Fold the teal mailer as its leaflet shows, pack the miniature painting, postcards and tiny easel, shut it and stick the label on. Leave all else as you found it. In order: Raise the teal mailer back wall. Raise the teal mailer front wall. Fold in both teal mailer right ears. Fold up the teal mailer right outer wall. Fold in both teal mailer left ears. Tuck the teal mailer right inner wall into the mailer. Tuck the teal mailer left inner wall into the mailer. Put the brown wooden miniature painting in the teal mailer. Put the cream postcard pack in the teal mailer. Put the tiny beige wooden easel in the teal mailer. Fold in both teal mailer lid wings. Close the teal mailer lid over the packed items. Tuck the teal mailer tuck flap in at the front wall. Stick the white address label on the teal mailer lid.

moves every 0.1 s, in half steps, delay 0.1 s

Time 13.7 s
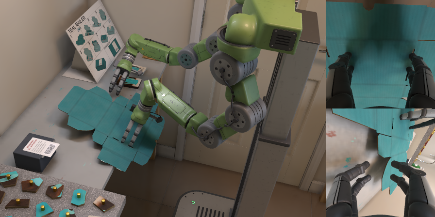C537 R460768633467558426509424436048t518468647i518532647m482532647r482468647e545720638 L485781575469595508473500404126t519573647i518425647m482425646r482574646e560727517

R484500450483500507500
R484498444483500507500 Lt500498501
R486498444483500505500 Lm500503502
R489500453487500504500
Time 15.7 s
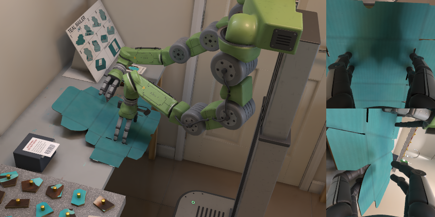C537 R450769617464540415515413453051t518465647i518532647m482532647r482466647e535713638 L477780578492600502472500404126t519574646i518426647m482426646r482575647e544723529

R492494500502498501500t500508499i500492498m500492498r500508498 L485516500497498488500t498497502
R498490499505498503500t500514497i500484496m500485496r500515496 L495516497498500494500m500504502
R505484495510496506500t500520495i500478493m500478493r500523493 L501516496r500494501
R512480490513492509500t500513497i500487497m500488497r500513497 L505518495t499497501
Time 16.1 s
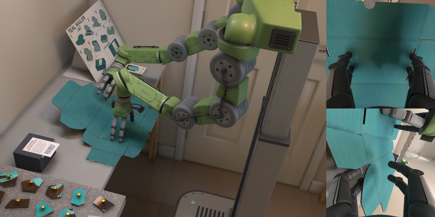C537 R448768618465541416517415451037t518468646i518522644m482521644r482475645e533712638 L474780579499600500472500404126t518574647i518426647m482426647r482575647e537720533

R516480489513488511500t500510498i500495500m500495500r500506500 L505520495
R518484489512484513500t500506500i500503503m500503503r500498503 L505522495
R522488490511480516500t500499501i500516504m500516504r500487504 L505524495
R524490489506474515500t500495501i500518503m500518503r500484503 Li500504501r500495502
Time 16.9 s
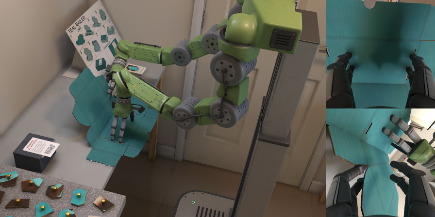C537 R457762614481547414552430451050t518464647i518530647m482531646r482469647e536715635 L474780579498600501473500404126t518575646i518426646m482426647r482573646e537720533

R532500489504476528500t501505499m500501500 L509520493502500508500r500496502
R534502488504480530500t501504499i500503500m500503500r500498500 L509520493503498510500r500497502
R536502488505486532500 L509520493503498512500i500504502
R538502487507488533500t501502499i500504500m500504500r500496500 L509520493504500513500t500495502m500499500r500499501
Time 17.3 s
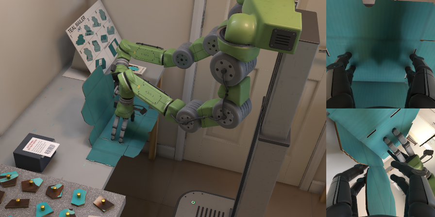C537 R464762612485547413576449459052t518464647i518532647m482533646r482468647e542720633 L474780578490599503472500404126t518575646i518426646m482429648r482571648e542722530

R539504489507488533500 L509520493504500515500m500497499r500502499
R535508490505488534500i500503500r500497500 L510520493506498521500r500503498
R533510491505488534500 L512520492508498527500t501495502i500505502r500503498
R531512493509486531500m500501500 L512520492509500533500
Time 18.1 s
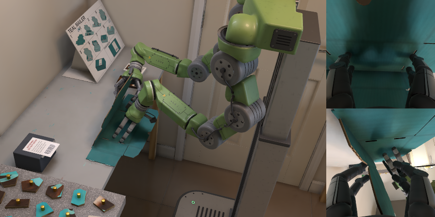C537 R476764610479550416596495473057t519463647i518536647m482536646r482465647e556729627 L476778578454587514473501404126t517575646i518425647m482426647r482574647e559728518

R524518495515488517500t500505499 L512524492508500537500
R521518494514490515500 L513526494507500531500t503494503
R521518494516492512500 L511526495505500526500i500507502
R519516495515494510500 L507526494503500518500t504493503
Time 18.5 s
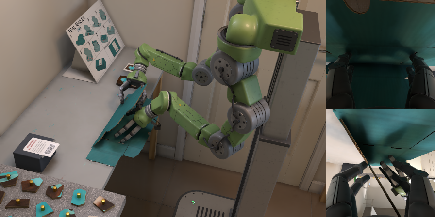C537 R481768609479556420598511482057t519463646i518536647m482536646r482465647e561732624 L477777578433571520473501404126t517575646i518425647m482426647r482574647e568730508

R513514496512496505500t499506500 L505526495500500508500
R510510497507498502500 L503526495499500502500
Rt500504500i500498500m500499500r500502500 Lt505492502
R501504498501500498500t500507499i500493499m500493499r500507499
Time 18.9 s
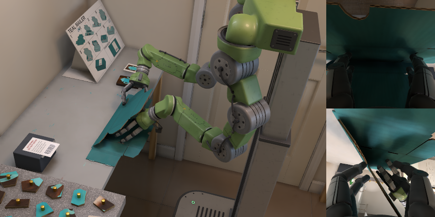C537 R483770608478561424597518486059t518461647i518536647m482536646r482465647e565734621 L478777578428566521472501404126t517575646i518426646m482426647r482574647e571731504

R501504498t501510498i500487498m500488498r500513498
Rt500513498i500486497m500486498r500514497 Lt505491503i500507503
R499502498499502496500t500508499i500494499m500495499r500506499 L501526496497498497500
R491496498495506491500t500502500i500505501m500505501r500495501 L498526494496498493500
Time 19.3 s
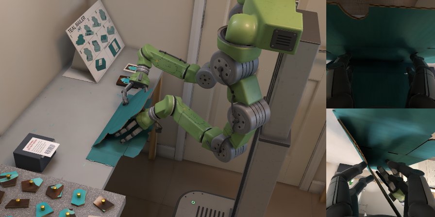C537 R483770608478561424597517486045t518462647i518523644m482524645r482477644e565734621 L478777578428566521472500404126t518575646i518425646m482426647r482574647e571731504

R481490499491512484500i500507502m500507501 L498526494495498489500t505490503
R471482500487518477500t500500501i500507501m500506501r500493501 L495526495493500481500
R463480502486520473500t500501500i500503500r500497500 L493526496491500474500
R459484503488520472500t500499500i500502500m500502500r500498500 L488526495489500468500i500508503
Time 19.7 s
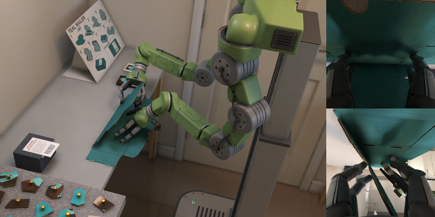C537 R478766608478558422596501474053t518462647i518530646m482530646r482470646e560731624 L477777578437575518471500404126t519575646i518425646m482426647r482574647e567730509

R458490506490518472500t500497499i500504500m500504500r500496500 L488526495490500465500e462502542
R458494507492516471500t500493500i500507501m500507501r500493501 L486526496490500463500t503491503i500510503e454502544
R459496509494516472500t500496500i500504500m500504500r500496500 L484526496492502463500
R461498511497514476500t500496500i500508500m500507500r500492500 L484524496492502463500t502492503i500511504
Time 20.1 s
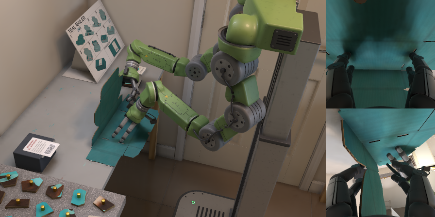C537 R470764610480557420591482464062t518457647i518535646m482535646r482465646e553728627 L475778578456589512471499404126t521573647i518424646m482426647r482574647e560730517

R467498517501510483500t500501500i500505500m500505500r500494500 L486522496492500465500i500511504
R479490543507508490500t500502500 L488516495493500469500t499492503
R491484573513506494500t500503500m500501501r500499501 L491510496495502474500t498493502i500512504
R504478590520504497500i500496500m500496500r500504500 L491500498496502478500t497495502
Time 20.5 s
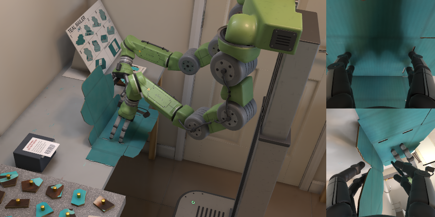C537 R464763617481561423586472457067t518457647i518540646m482540646r482460646e546723630 L473779578479598505471498404126t523571648i518425646m482426647r482574647e548726526

R513476592524504497500t500507499i500487499m500487499r500513499 L491490498497500480500
R518484572527504501500t500502500i500498500m500498500r500502500 L492488500497500482500t498499501
R522492548532502502500t500510499i500489499m500489499r500511499 L488490503498500486500t498505498i500498500
R533500520534500503500t500501501i500505501m500504501r500496501 L480494503497500490500t499507498i500492498
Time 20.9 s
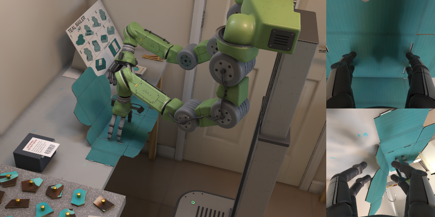C537 R467760636479574436584480450056t518462646i518533646m482533646r482466646e545720636 L471778578493600502470500405116t520567649i518435649m482426647r482574647e539721531

R544506502537498506500t500502500i500503500m500503500r500498500 L476498505498500492500t499506498i500492497
R554512491537496506500i500505501 L477500506498500494500
R558512486535496507500t500501500i500501500m500501500r500499500 L479500506499500496500i500497499
R564514482536496509500 L487504504
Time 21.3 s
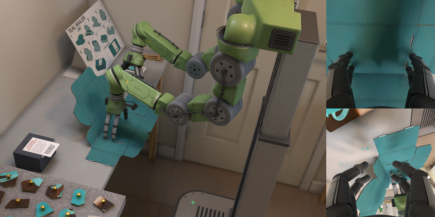C537 R476762637476588458585498448055t518465646i518535647m482535646r482465646e555726629 L466778580499600500470500405126t518574647i518427647m482426647r482574647e531718536

R570518476534496509500i500499500r500501500 L494510502i500499500
R569520464529498508500 L499518498
R567524450527500509500t500501500i500499500m500499500 L499520498
R563528437528500511500i500499500 L498514499500500500500
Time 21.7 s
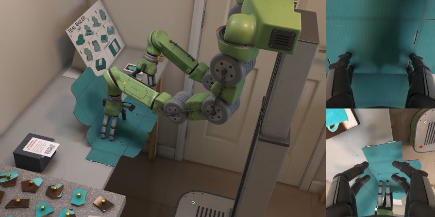C537 R493767630469594483585519451053t518466647i518535647m482535646r482466646e579736614 L464780580499600500470500405126t518575647i518425647m482425647r482574647e529717537

R559530428526500511500r500501500 L498514499
R551528423524500510500t500505499i500493499m500494499r500507499 L496514499t500499500i500501500m500501500
R545526423519502509500t500501500i500499500m500499500r500501500 L492512500500498500500
R538522429517502510500 L492514500500496500500i500502500r500499500
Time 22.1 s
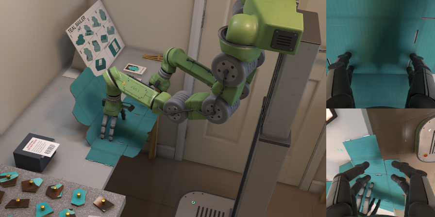C537 R503772616462593499583533455047t518468646i518531646m482532646r482469646e597737608 L464780580500600500470500405126t519575646i518425646m482425646r482575646e528717538

R531516439515500508500 L494512500500496500500i500502501m500502501
R522510452510500506500 L496512499t499498500
R514508469505500503500 L496512499
R506504486 L498512499499498498500t499498501i500503501
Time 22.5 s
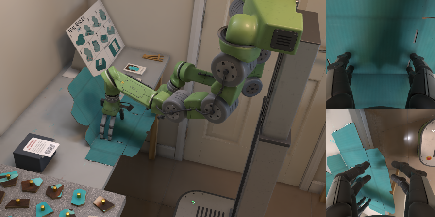C537 R509774605457590508580542458050t518467647i518533647m482533646r482467646e609735613 L462780581499600500472500404126t519575646i518425646m482425646r482575646e527717538

Lt499498501m500503501
Lr500498501
R498500499500500500500 L501512498500500500500
Lt499497501i500503501
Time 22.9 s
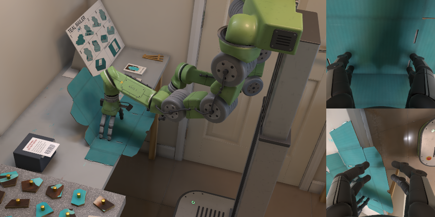C537 R510775604457590509580542458050t518467647i518533647m482533646r482467646e610735614 L462781581500600500473500404126t519575646i518425646m482425646r482575646e526716539

Li500504502m500503501
hold
Lt499497501
R498502501 Lt499497502m500504502
Lr500497502
R498502501
Li500505502
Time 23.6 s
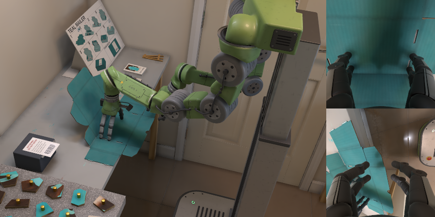C537 R510775604457590509580543458050t518467647i518533647m482533646r482467646e610735614 L462780581500600500473500404126t518575647i518425646m482425646r482574646e526716539

hold
Lt500497501
R495506495501500502500 Lr500497501
R491518490504500507500 L501516498
R487528485507500510500 L501518498r500497500
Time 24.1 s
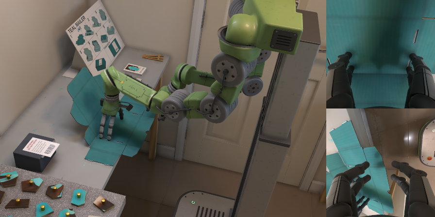C537 R509776603456590509580543458050t518467647i518533647m482533646r482467646e610735614 L462780581500600500473500404126t519574647i518426646m482426646r482574647e526716539

R483534482508500512500 L501520498t499496501m500504501
R478528487507500510500 L501522496
R474516497 Li500505502m500504502
R470506504 L501524496
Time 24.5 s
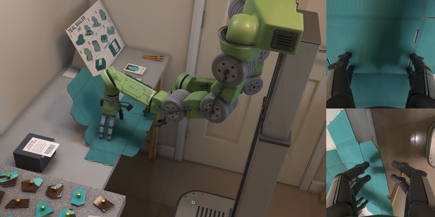C537 R506782601449585514576552461050t518467647i518533647m482533646r482467646e609736617 L462780581500600500472500404126t519575646i518425646m482426646r482574646e526716539

R467502507500502500500 Lm500505502
R473498508 L501524498
R485490504500500500500 Li500506503r500498502
R494484502
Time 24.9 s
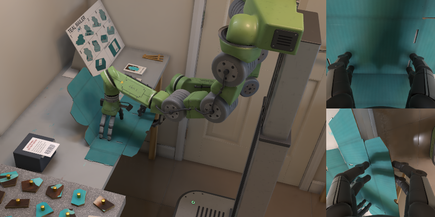C537 R500782602449585514576552460050t518467647i518533647m482533646r482467646e605737614 L462780581500600500472500404126t519575646i518425646m482425646r482574646e526716539

R494476502 Lt499495502m500505502
R492468502m500498500 Li500506502m500505502
R488460501 Lr500497501
R482458503 Lr500496501
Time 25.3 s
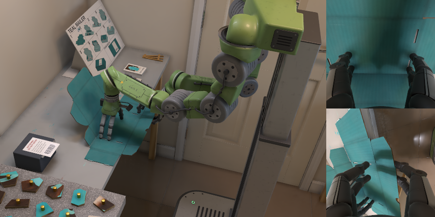C537 R499776602449585515576553461050t518467647i518533647m482537647r482467646e603737613 L462780581500600500473500404126t519575646i518426647m482426647r482575647e526716539

R478460504m500494499
R471462506m500492499 Lt498494503
R462466506m500490498 Li500507502
R459476509i500498500m500489498
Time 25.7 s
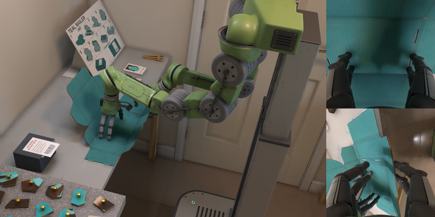C537 R494768604449585515576553461051t518467647i518534647m482539648r482467646e596737611 L462780581500600500473500404126t519575647i518426647m482426647r482574646e526716539

R457486510m500487498
R459494509m500486497
R461500509i500499500m500486497
R463504508m500485497
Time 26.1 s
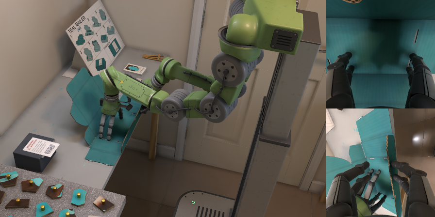C537 R487766606449585514576552461050t518467647i518533647m482538647r482467646e590737610 L461780581499600500474500404126t518575647i518426646m482426647r482574646e526716539

R467508507m500485497 Lt499493502
R472512506m500486498 Li500507503
R479516506
R487516504 Lt499493502
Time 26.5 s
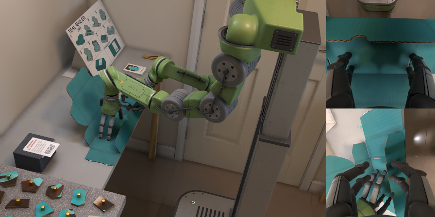C537 R481767607449585514576552461050t518467647i518533647m482530645r482467646e585737609 L461780581499600500474500404126t518575647i518426646m482426646r482574647e526716539

Rm500495500
R496506501m500497500
Rm500498501
Rm500499501
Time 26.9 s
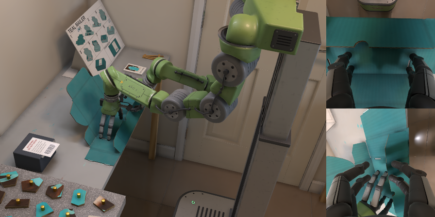C537 R479768608449585514576552461050t518467647i518533647m482527645r482467646e584737609 L461780581499600500474500404126t518574646i518425646m482426646r482574647e526716539

R502502499m500500501 Li500508503m500506502
R510496497m500501501
R519494495m500502501
R528492494m500504501 Lt499492502
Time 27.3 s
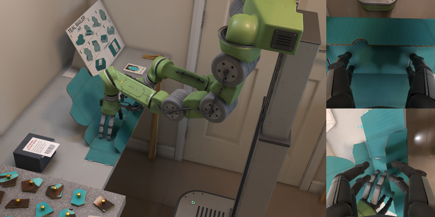C537 R481766607449585514576552461050t518467647i518533647m482527646r482467646e584737609 L461780581499600500474500404126t518574646i518425646m482426646r482574647e526716539

R536500494m500504501
R542510494m500504500 Lt499492503m500506503
R541516499 Li500509503
R537514506498500499500t500501500i500499500m500501500 L505522495
